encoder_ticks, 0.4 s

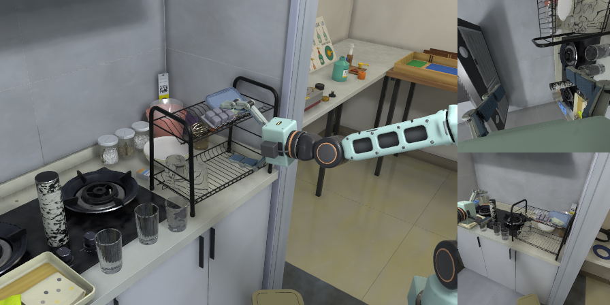R joints 70 -11 61 125 29 -21 -112, 612 -119 368, 92 -36 -14, -17 -5 -98, 138. Torso joints 243. Base. Camera 378 868 860, 20 -86 -48, -97 -25 4
2848,1923,2743,3467,2373,1804,778,138,243,0,0,2048

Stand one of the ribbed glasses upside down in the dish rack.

2674,2096,2732,3425,2553,1660,996,138,243,0,0,2048
